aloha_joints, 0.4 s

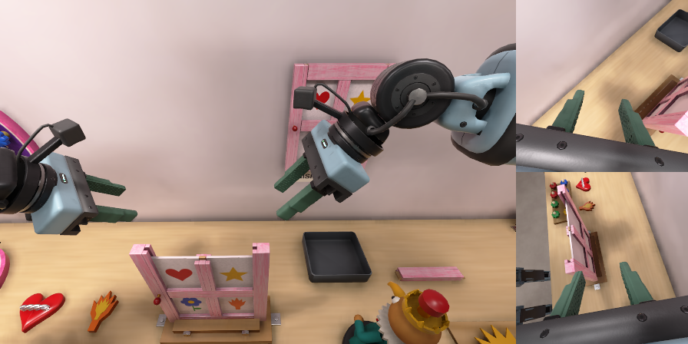R joints 134 41 -96 112 -60 56 -24, 449 -45 1101, 2 61 -80, 100 0 2, 50. L joints 113 72 -76 132 -102 65 6, 473 237 1067, 55 -35 -76, -76 -58 -28, 50. Torso joints 431. Base. Camera 188 -1 1354, 79 -1 -61, -1 -100 0
[1.965, 1.253, -1.320, 2.310, -1.775, 1.130, 0.100, 0.45, 2.335, 0.720, -1.679, 1.948, -1.049, 0.977, -0.426, 0.45, 0.431, 0.000, 0.000, 0.000]

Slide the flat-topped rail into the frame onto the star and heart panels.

[1.964, 1.252, -1.321, 2.309, -1.776, 1.130, 0.100, 0.46, 2.269, 0.943, -1.706, 1.901, -1.002, 1.086, -0.720, 0.45, 0.431, 0.000, 0.000, 0.000]
